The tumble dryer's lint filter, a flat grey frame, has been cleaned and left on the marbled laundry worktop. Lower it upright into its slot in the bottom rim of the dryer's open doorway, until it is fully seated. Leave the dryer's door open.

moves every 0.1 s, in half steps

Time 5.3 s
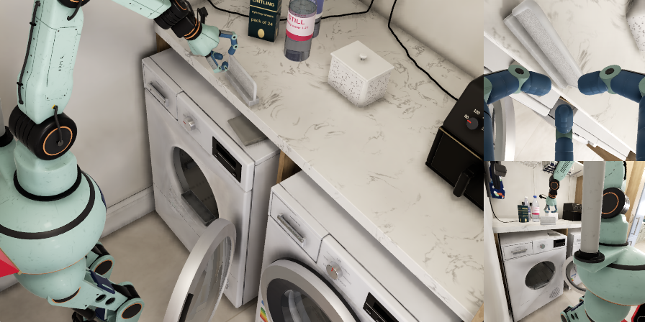C547 R499776604560577523570464439028t500478632i520511633m480511633e414675540

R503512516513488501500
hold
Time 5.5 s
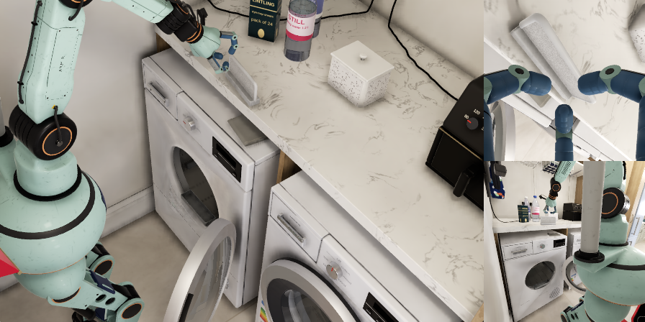C547 R499777606558576529573466441028t500478632i520511633m480511633e415675540

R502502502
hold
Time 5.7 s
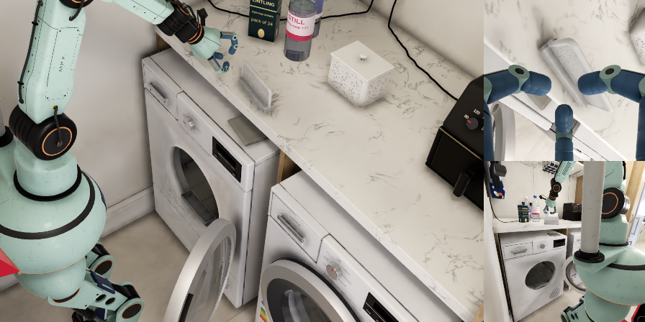C547 R499778607558575531574467441028t500478632i520511633m480511633e415675540

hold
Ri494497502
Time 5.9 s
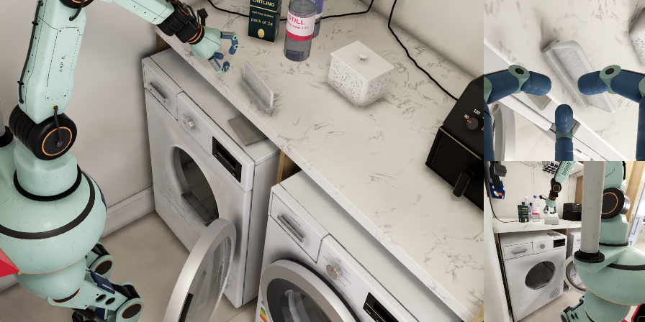C547 R499778607558575531574467441028t500478632i519511633m480511633e415675540

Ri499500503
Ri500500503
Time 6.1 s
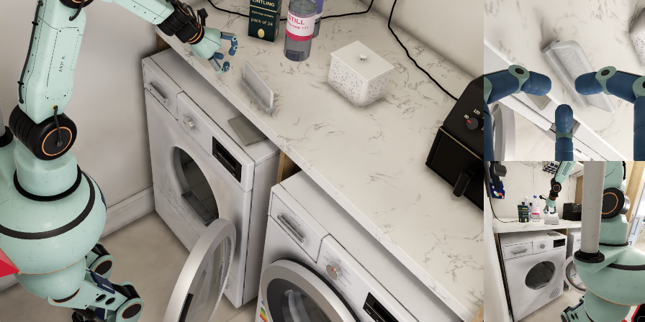C547 R499778607558575531574467441027t500478632i517510634m480511633e415675540

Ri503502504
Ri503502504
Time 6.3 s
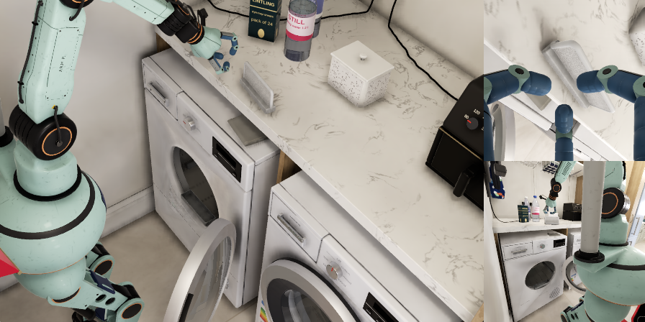C547 R499778607558575531574467441028t500478632i519511637m480511633e415675540

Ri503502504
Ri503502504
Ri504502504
